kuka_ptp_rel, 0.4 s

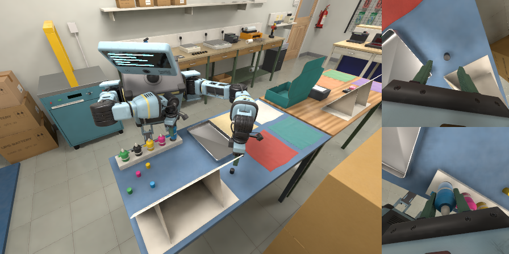R joints 137 4 -92 113 104 -84 48, 331 55 92, 0 0 -100, 86 -50 0, 39. L joints 132 38 -96 69 -82 94 -88, 629 298 108, 0 0 -100, 87 -49 0, 60. Torso joints 347. Base. Camera 1089 -61 740, -75 22 -63, 29 96 -1

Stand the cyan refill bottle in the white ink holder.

R: PTP_REL {A1 -0.51, A2 0.48, A3 -0.56, A4 1.21, A5 -0.80, A6 0.52, A7 0.65}
R: GRIP(33.4)
L: PTP_REL {A1 0.01, A2 0.01, A3 0.00, A4 0.05, A5 0.00, A6 0.01, A7 0.04}
